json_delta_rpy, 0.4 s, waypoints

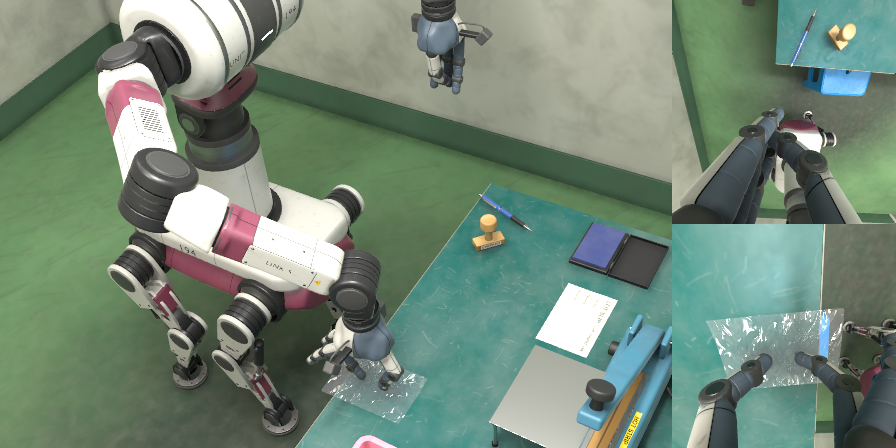R 643 -379 18, 1 0 -100, -100 -1 -1, 25, tips 0 -23 145, 23 102 129, 0 20 146, -23 102 129. L 517 120 243, 0 0 -100, 0 -100 0, 0, tips 0 -14 142, 23 -9 156, 0 -26 158, -23 -9 156. Camera 1226 -1113 1268, -46 56 -69, 83 54 -12

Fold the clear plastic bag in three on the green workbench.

{"right": {"position": {"x": -2.7, "y": -0.5, "z": 3.9}, "rotation": {"roll": 0.0, "pitch": 0.1, "yaw": -0.5}, "grip": 0.07, "thumb": {"thumb_x": 0.0, "thumb_y": 7.0, "thumb_z": -2.0}, "index": {"index_x": 0.0, "index_y": -5.6, "index_z": 4.9}, "middle": {"middle_x": 0.0, "middle_y": -9.0, "middle_z": -2.3}, "ring": {"ring_x": 0.0, "ring_y": -5.6, "ring_z": 4.9}}, "left": {"position": {"x": 0.4, "y": -0.2, "z": 0.1}, "thumb": {"thumb_x": 0.0, "thumb_y": -18.0, "thumb_z": -15.0}, "index": {"index_x": 0.0, "index_y": 0.5, "index_z": -0.2}, "middle": {"middle_x": 0.0, "middle_y": 9.6, "middle_z": -1.0}, "ring": {"ring_x": 0.0, "ring_y": 0.5, "ring_z": -0.2}}}
